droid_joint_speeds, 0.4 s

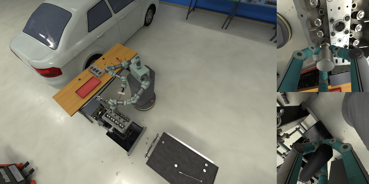R joints 110 11 -115 139 100 -85 25, 339 -48 891, 25 -3 -97, -60 78 -18, 5, tips 0 -9 146, 9 5 147, -8 7 147. L joints 87 23 -72 62 116 -121 -65, 656 198 962, 13 1 -99, 79 61 10, 15, tips 0 23 145, 11 -5 146, -10 -3 146. Torso joints 321. Base. Camera 654 966 2515, -25 -43 -87, -78 62 -9

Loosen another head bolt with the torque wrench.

[-0.04, 0.45, -0.01, -0.08, -0.05, 0.03, -0.81, 1.00, 0.000, -0.003, 0.000, 0.000, 0.000, 0.000, -0.001, -0.004, 0.001, 0.05, -0.08, -0.07, -0.15, 0.03, -0.02, 0.26, 0.81, 0.000, 0.000, 0.000, 0.000, 0.000, 0.000, 0.001, -0.001, -0.003, 0.000, 0.000, 0.000, 0.000]
